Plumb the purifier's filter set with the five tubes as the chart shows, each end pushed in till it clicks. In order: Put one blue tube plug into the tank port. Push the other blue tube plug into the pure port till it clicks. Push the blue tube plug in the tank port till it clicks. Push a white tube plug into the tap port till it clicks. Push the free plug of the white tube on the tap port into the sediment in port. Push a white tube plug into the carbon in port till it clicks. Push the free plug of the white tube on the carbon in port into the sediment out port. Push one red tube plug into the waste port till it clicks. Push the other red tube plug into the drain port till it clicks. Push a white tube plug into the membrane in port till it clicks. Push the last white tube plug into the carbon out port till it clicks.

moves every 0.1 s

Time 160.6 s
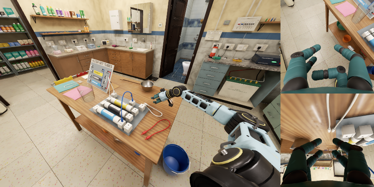C535 R528613398444567549433499426026t518479631i519521631m481521631r481480631e598573306 L359559289467574558587501549032t519524631i519476631m481463631r481478584e381546186 E471535

R500514498
R500504498500500499500
hold
hold
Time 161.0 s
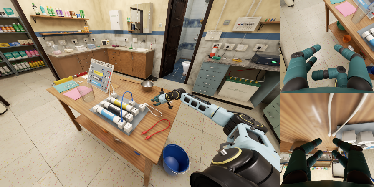C535 R528617398444567549434500425026t518479631i519521631m481521631r481480631e598574306 L359560289467574558587501549032t519524631i519476631m481463631r481478584e381546186 E471535

hold
R498509499
R496519498
R494528499
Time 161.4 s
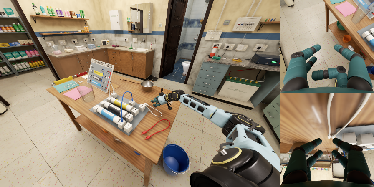C535 R527620398444567549434500425026t518479631i519521631m481521631r481480631e597576306 L359560289467574558587501549032t519524631i519476631m481463631r481478584e381546186 E471535

R494529501
R494525503
R496519505
R498512506
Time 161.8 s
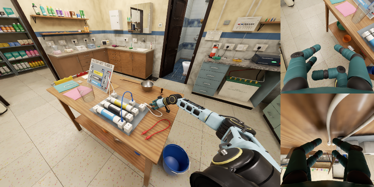C535 R526629399444567549434500425026t518479631i519521631m481521631r481480631e594581306 L359560289467574558587501549032t519524631i519476631m481463631r481478584e381546186 E471535

R499507508
R499503509
R500501510
R501499510
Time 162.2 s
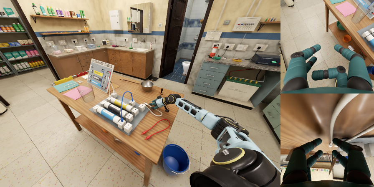C535 R525630403444567549434500425026t518479631i519521631m481521631r481480631e591583308 L359560289467574558587501549032t519524631i519476631m481463631r481478584e381546186 E471535

R503499510
R505499510
R504498509
R497489509500502500500
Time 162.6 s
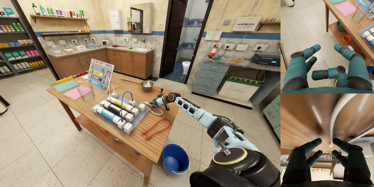C535 R527630406444567549434500425026t518479631i519521631m481521631r481480631e588584309 L359560289467574558587501549032t519524631i519476631m481463631r481478584e381546186 E471535

R488481509500504500500
R481475511500506500500
R479476512501506500500
R485482509501505500500
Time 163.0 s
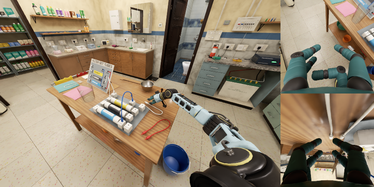C535 R521623410447567552430500429026t518479631i519521631m481521631r481480631e584583312 L359560289467574558587501549032t519524631i519476631m481463631r481478584e381546186 E471535

hold
hold
R499498499
hold
hold
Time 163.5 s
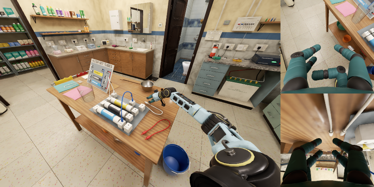C535 R520621411448567553428500430026t518479631i519521631m481521631r481480631e583583313 L359559289467574558587501549032t519524631i519476631m481463631r481478584e381546186 E471535

R489506502500495500500
R480512505500491500500
R479519506500491500500
R485522505
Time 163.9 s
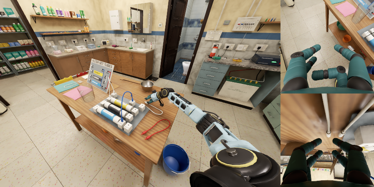C535 R515625413444567549434500425026t518479631i519521631m481521631r481480631e577585316 L359560289467574558587501549032t519524631i519476631m481463631r481478584e381546186 E471535

R492520502500498500500
R496516500
R498509499
R499505499
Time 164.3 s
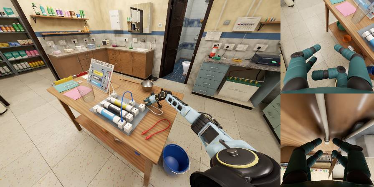C535 R513631413443567548435500424026t518479631i519521631m481521631r481480631e573587316 L359559289467574558587501549032t519524631i519476631m481463631r481478584e381546185 E471535

hold
hold
hold
Rt500504501i500496501m500495500r500505500
hold
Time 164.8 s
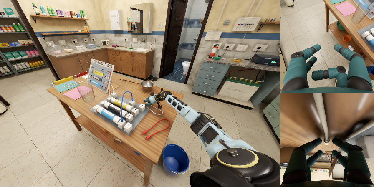C535 R513631413443567548435500424024t518480631i519520631m481520631r481480631e573587317 L359560289467574558587501549032t519524631i519476631m481463631r481478584e381546186 E471535

Rt500505500m500495500r500505500
Rt500506500i500494500m500495500r500505500
Rt500506500i500494500m500495500r500505500
Rt500506500i500493500m500495500r500505500
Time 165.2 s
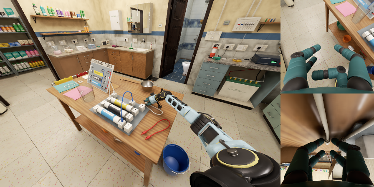C535 R513631413443567548435500424015t518487631i519517632m481514631r481487631e573587317 L359560289467574558587501549032t519524631i519476631m481463631r481478584e381546186 E471535

Rt500506500i500493499m500495500r500505500
Rt500501500i500497499m500495500r500505500
Rm500495500r500505500
Rt500502499i500496499r500503500
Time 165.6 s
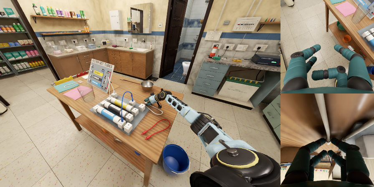C535 R513631414443567548435499424012t518489632i519517632m481508631r481492631e573587317 L359560289467574558587501549032t519524631i519476631m481463631r481478584e381546186 E471535

Rt500513494i500481492m500486492r500514492
Rt500523488i500466482m500472481r500528481
Rt500527483i500457471m500465471r500535471
Rm500466473r500534473
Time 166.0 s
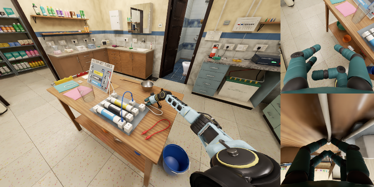C535 R513631413443567548435499424007t518493630i519516632m481505630r481495630e573587317 L359560289467574558587501549032t519524631i519476631m481463631r481478584e381546186 E471535

Rt501525485
R501501500t501524485
hold
hold
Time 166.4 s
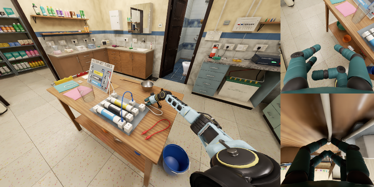C535 R513631414443567548435500424007t519493630i519516632m481505630r481495630e573587317 L359560289467574558587501549032t519524631i519476631m481463631r481478584e381546186 E471535

hold
Rt500523487m500501498r500509494
Rm500509501r500514492
Rm500509501
Rm500510501r500514491
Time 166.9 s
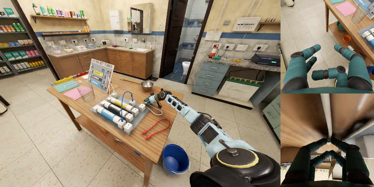C535 R513631414443567548435500424007t518493630i519516632m481515631r481503626e573587317 L359560289467574558587501549032t519524631i519476631m481463631r481478584e381546186 E471535

Rm500510500r500512491
Rt500523487m500510500r500509492
Rm500511500r500507493
Rm500511500r500505494
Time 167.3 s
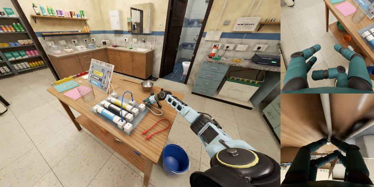C535 R513631414443567548435500424007t518493630i519516632m481527632r481514616e573587317 L359560289467574558587501549032t519524631i519476631m481463631r481478584e381546186 E471535

hold
hold
hold
hold
R501486500
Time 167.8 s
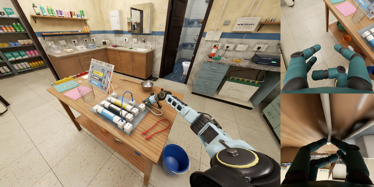C535 R513631414443567548435500424007t518493630i519516632m481534632r481517613e573587317 L359560289467574558587501549032t519524631i519476631m481463631r481478584e381546186 E471535

R501469500
R500449499e514482504
R499438497e514478505
R498432495
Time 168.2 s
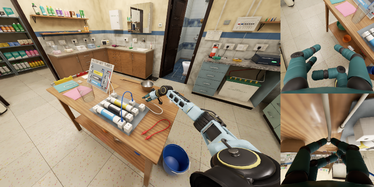C535 R513618413444567548435500424007t518492630i519516632m481534632r481517612e577582317 L359559289467574558587501549032t519524631i519476631m481463631r481478584e381546185 E471535

R496430494
R495430492
R494431491
R493431488
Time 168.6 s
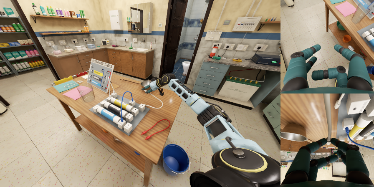C535 R511595411444567548435500424007t518492630i519515632m481534632r481517612e579575320 L359559289467574558587501549032t519524631i519476631m481463631r481478584e381546185 E471535

R491431486500500501500
R489433483
R486435480
R482437476
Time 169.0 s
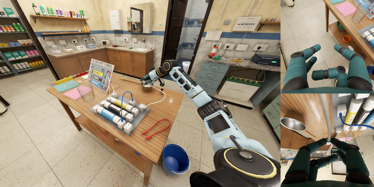C535 R508573407443567548435500424007t518492630i519515632m481534632r481517612e578569322 L359559289466574558587501549032t519524631i519476631m481463631r481478584e381546186 E471535

R479440472
R476446467
R473453463
R474466464
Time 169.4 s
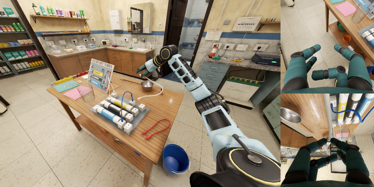C535 R501555397443567549435500424007t518492630i519515632m481534632r481517612e574563325 L359560289466574558587501549032t519524631i519476631m481463631r481478584e381546186 E471535

R477478468
R485489478
hold
hold
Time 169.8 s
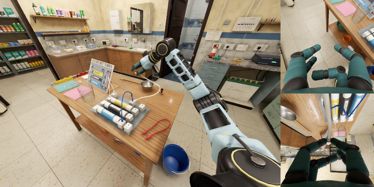C535 R495549389444567549435500424007t518492630i519515632m481534632r481517612e572562326 L359560289467574558587501549032t519524631i519476631m481463631r481478584e381546186 E471535

hold
hold
hold
hold
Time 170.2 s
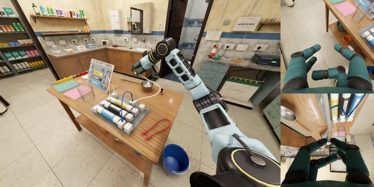C535 R495549388443567548435500424007t518492630i519515632m481534632r481517612e572562326 L359560289467574558587501549032t519524631i519476631m481463631r481478584e381546186 E471535

R500499499
B498497496
B497495492
B497495493
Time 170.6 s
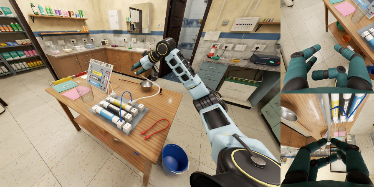C535 R495549388443567548435500424007t518492630i519515632m481534632r481517612e572562326 L359560289467574558587500549032t519524631i519476631m481463631r481478584e381546186 E471535

hold
hold
hold
hold
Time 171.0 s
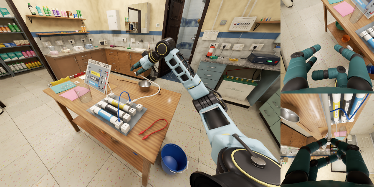C535 R494549388443567548435500424007t518492630i519515632m481534632r481517612e571562326 L358560289467574558587501549032t519524631i519476631m481463631r481478584e381546186 E471535

hold
hold
hold
hold
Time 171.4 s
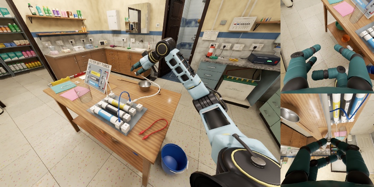C535 R495549389443567548435500424007t518492630i519515632m481534632r481517612e571562326 L358559289466574558587501549032t519524631i519476631m481463631r481478584e381546186 E471535

hold
hold
hold
R501498499
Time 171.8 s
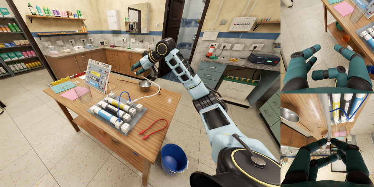C535 R495549389443567548435500424007t518492630i519515632m481534632r481517612e571562327 L358559289467574558587501549032t519524631i519476631m481463631r481478584e381546186 E471535

R511487499
R522474499499501501500
R534462499497507506500
R541455498494513512500
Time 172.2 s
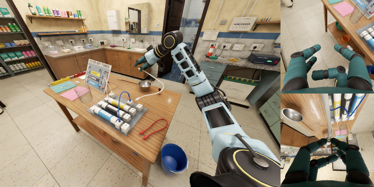C535 R502540389443566549432496427007t518492630i519515632m481534632r481517612e573559326 L358559289467574558587501549032t519524631i519476631m481463631r481478584e381546186 E471535

R542455497490519518500
R539458497488523522500
R533464496487525524500
R528470495486526524500
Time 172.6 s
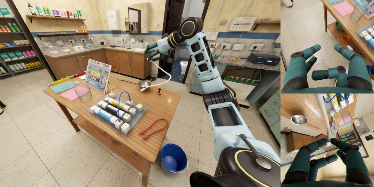C535 R515527388441558556420469448007t518492630i519515632m481534632r481517612e578556325 L358559289467574558587501549032t519524631i519476631m481463631r481478584e381546186 E471535

R523477494486527524500
R518483493486527525500
R512491492486527525500
R507498492486527525500
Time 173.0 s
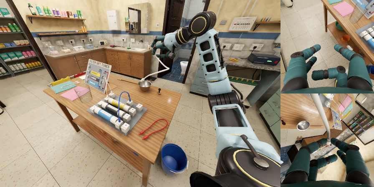C535 R521522386444552565422440481007t518492630i519515632m481534632r481517612e582556323 L358559289467574558587501549032t519524631i519476631m481463631r481478584e381546186 E471535

R502505491486527525500
R497511490486526525500
R493517490486526525500
R490521490486526525500
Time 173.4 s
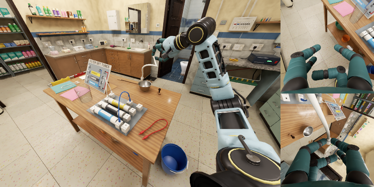C535 R521525384451548573442420514007t518492630i519515632m481534632r481517612e585560320 L358559289467574558587501549032t519524631i519476631m481463631r481478584e381546186 E471535

R487525490486526525500
R484528490486526525500
R483531490486526525500
R482532490486527525500
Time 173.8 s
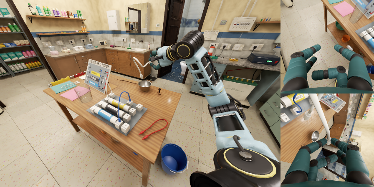C535 R517535381460548578475412541007t518492630i519515632m481534632r481517612e585565320 L358559289467574558587501549032t519524631i519476631m481463631r481478584e381546186 E471535

R480534490486527525500
R479535490486527525500
R478537490486527525500
R477538490486527525500
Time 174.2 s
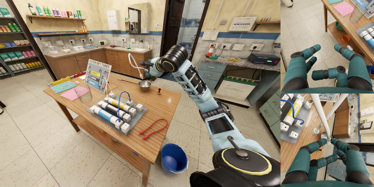C535 R511547378471552581515419557007t518492630i519515631m481534632r481517612e579572321 L358559289466574558587501549032t519524631i519476631m481463631r481478584e381546186 E471535

R476541490486526524500
R475543490486526524500
R474545490486527525500
R473546489486527525500
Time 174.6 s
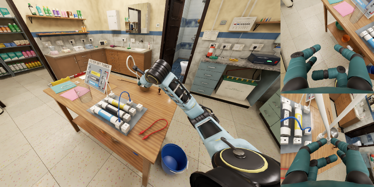C535 R503561374480558579553439559007t518492630i519515631m481534632r481517612e569581322 L358559289466574558587501549032t519524631i519476631m481463631r481478584e381546186 E471535

R472549489486527525500e469529493
R471551488486527524500e470530490
R469555488487527524500e470531486
R468558487487526524500
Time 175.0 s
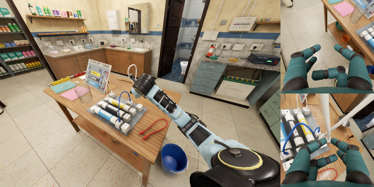C535 R494579371487566574583467545007t518492630i519515631m481534632r481517612e559590319 L358559289466574558587501549032t519524631i519476631m481463631r481478584e381546186 E471535

R467561488487525523500
R466561487488523522500
R466562487490520518500
R468560487493515514500e483524475
